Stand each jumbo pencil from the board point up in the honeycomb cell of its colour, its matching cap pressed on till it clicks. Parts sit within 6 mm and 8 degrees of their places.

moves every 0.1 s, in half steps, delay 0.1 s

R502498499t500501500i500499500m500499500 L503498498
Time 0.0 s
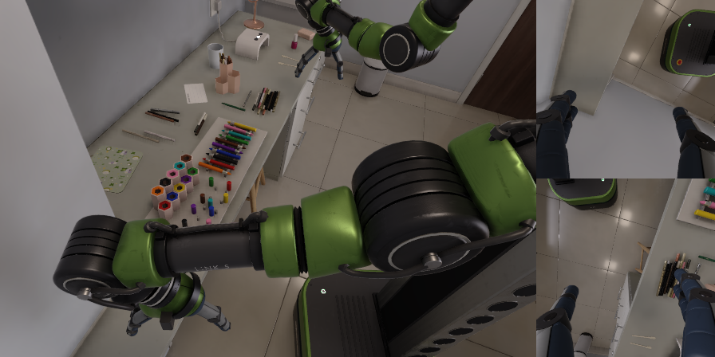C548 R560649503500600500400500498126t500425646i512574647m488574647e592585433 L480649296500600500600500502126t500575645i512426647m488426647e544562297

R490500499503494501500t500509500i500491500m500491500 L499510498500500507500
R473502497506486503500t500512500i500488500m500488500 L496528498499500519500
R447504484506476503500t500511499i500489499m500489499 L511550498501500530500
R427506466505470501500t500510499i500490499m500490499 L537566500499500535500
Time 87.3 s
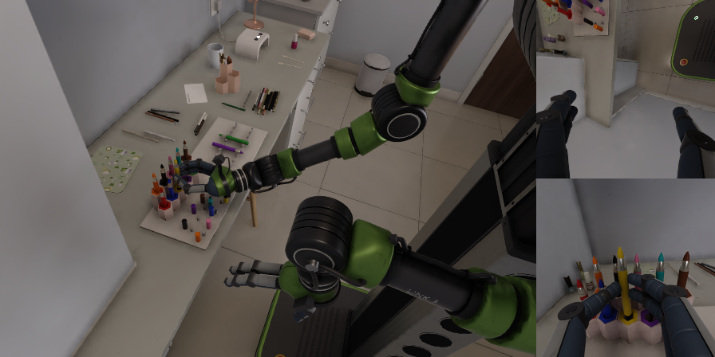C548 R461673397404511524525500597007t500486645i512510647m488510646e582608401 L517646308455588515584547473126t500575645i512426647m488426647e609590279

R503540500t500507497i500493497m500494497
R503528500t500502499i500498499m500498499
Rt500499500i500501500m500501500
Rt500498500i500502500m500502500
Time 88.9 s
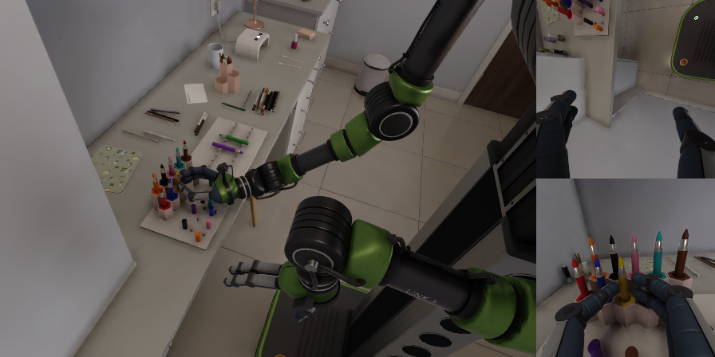C548 R465675398403511522521497598017t500483646i512516647m488516646e587608401 L517646308455588515584547473126t500575645i512426647m488426647e609590279

R550472541550448488500
R546480545558440485500
R540488551567434481500
R539492555571428480500
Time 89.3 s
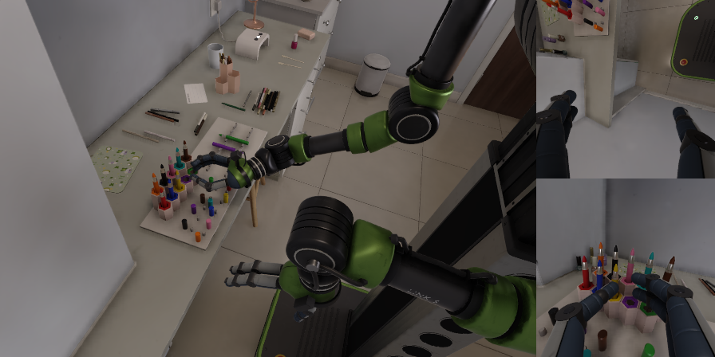C548 R473670403401513498494472596017t500482646i512516647m488516646e594608399 L517646308455588515584547473126t500575645i512426647m488426647e609590279

R538494563574426479500
R536494568575424478500
R534494570575424478500
R530494572575424478500
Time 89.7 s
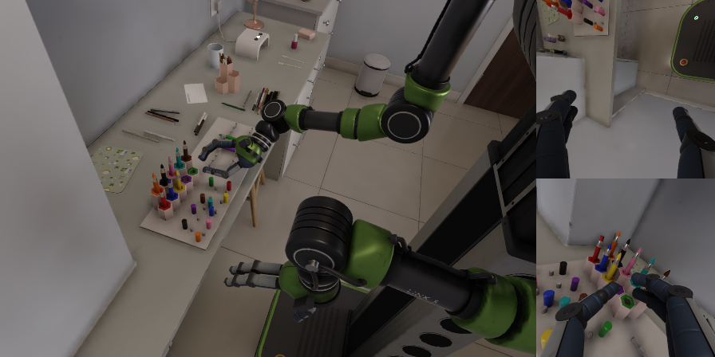C548 R479669412412532466453439564017t500482646i512516647m488516646e589608402 L517646308455588515584547473126t500575645i512426647m488426647e609590279

R529494570574422479500
R527496569574422479500
R525498569574422479500
R523500565574422479500
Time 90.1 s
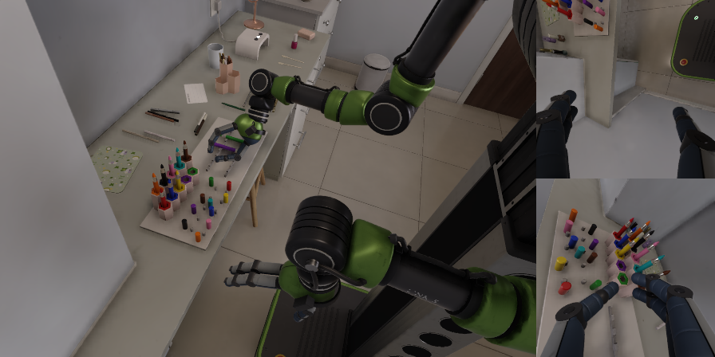C548 R484669423433557452430430514017t500482646i512516647m488516646e580608407 L517646308455588514584547473126t500575645i512426647m488426647e609590279

R520502562574420479500
R517506560574420479500
R515510556574420479500
R515512553574420479500
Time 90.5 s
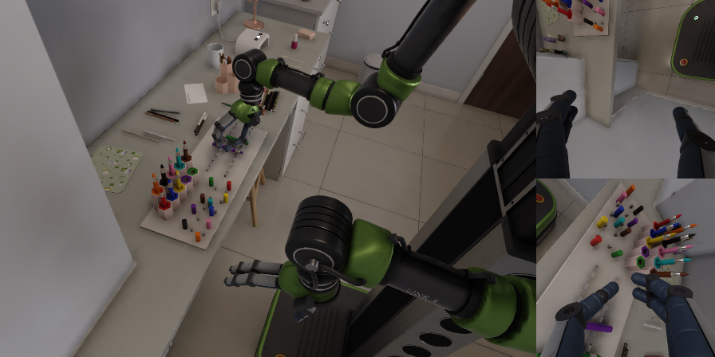C548 R487671432456578456427440466017t500482646i512516647m488516646e573606410 L517646308455588514584547473126t500575645i512426647m488426647e609590279

R515518550574420479500
R513522549572422481500
R513534549570426481500
R515546547561434485500
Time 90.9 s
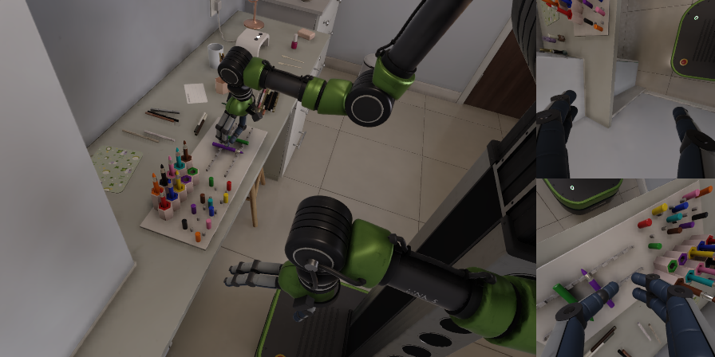C548 R490675441482596479450473418017t500482646i512516647m488516646e571606408 L517646308455588514584547473126t500575645i512426647m488426647e609590279

R512554537545452488500
R509556526
R505540515
R503524508506496500500
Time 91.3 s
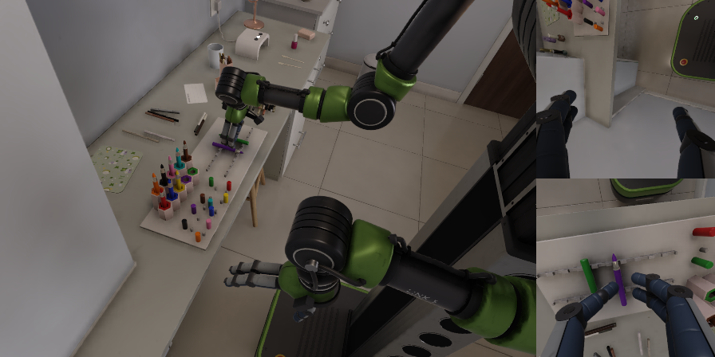C548 R492682447490599494467491406017t500482646i512516647m488516646e571606407 L517646308455588514584547473126t500575645i512426647m488426647e609590279

R503508503
hold
hold
hold
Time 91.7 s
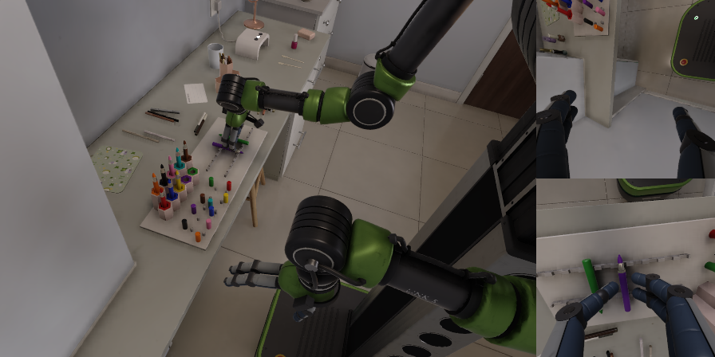C548 R492684447490599496468493406017t500482646i512516647m488516646e571606407 L517646308455588514584547473126t500575645i512426647m488426647e609590279

hold
R500500500
R502504501500496500500
R502512504498492499500
R503520503498492499500
R502524501
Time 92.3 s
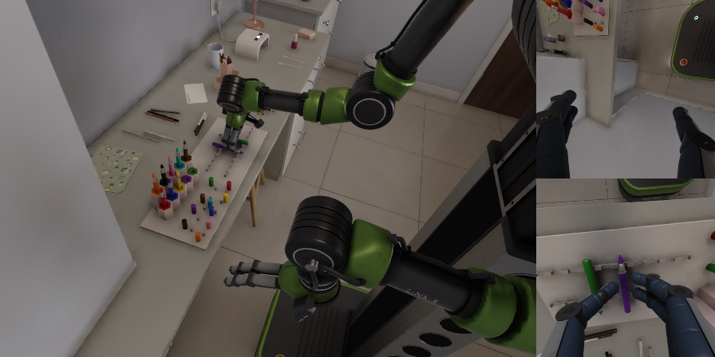C548 R492686448491599495471493405017t500482646i512516647m488516646e571606407 L517646308455588514584547473126t500575645i512426647m488426647e609590279

R503526500
R501524498
R501518498
Rt500506500i500495500m500497501
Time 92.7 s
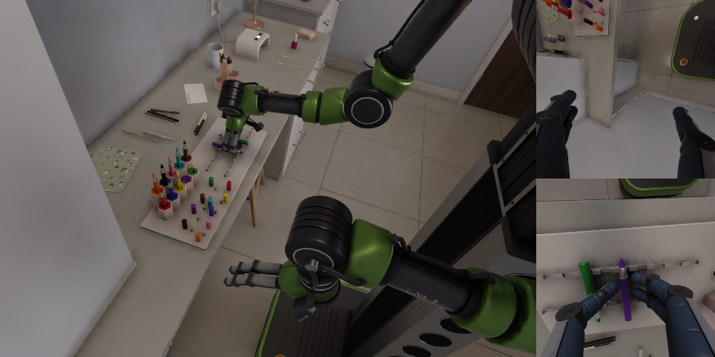C548 R492690448491599495471493404017t500482646i512516647m488516646e570606408 L517646308455588514584547473126t500575645i512426647m488426647e609590279

Rm500496501
R502502501t500506499i500495500m500495500
R502502501t500502499i500499499m500494499
Rt500503499i500498499m500498499
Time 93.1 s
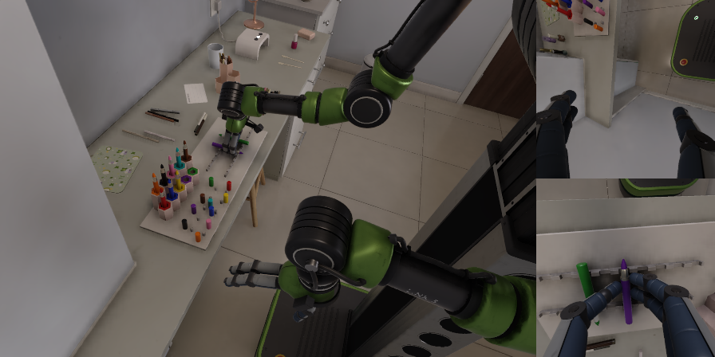C548 R492690448491599495471493404009t500487646i512514647m488512647e570606408 L517646308455588514584547473126t500575645i512426647m488426647e609590279

Rt500506498i500494498m500496498
Rt500510496i500491497m500493497
Rt500512495i500490496m500491496
hold
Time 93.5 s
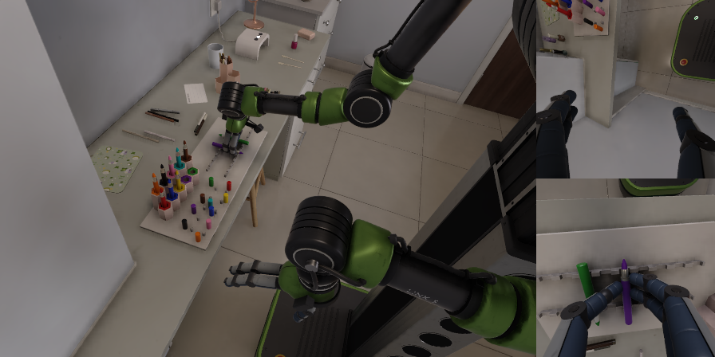C548 R492690448491599495471493405007t500488645i512513647m488512647e570606408 L517646308455588514584547473126t500575645i512426647m488426647e609590279

hold
R501480496m500491497
R500458494499502502500
R496430483487512502500
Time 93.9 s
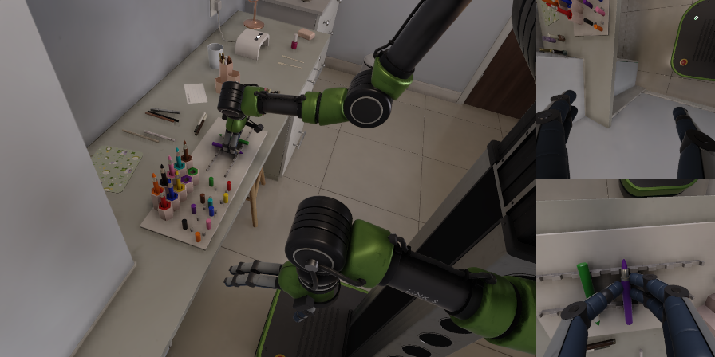C548 R492688448491599495471492405007t500489645i512513647m488512647e570606408 L517646308455588514584547473126t500575645i512426647m488426647e609590279

R495410475472526505500
R492410467454544507500
R489418464440558511500
R487432460430568513500
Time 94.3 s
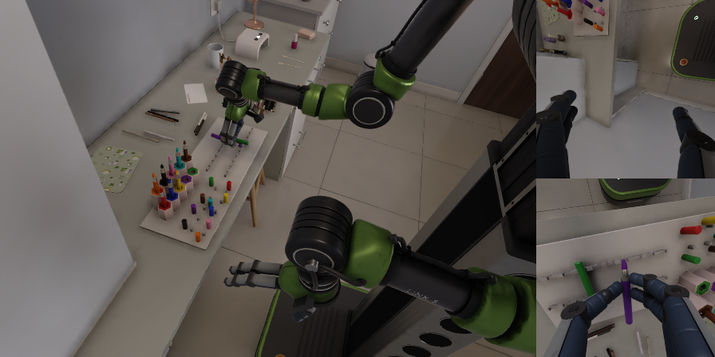C548 R491676443485597479455474415007t500489645i512513647m488512647e571606408 L517646308455588515584547473126t500575645i512426647m488426647e609590279

R487442460424572514500
R487450457423574515500
R487454454423574515500
R485458450423574515500
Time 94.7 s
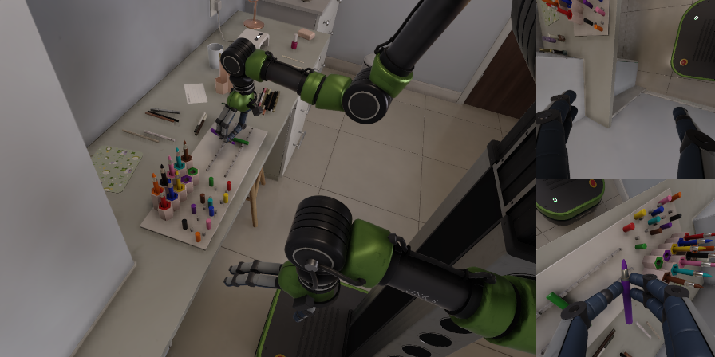C548 R488667436464581453432443454007t500489645i512513647m488512647e571606412 L517646308455588514584547473126t500575645i512426647m488426647e609590279

R485462447422574514500
R484466446422574514500
R482470445422574514500
R479472445423574515500
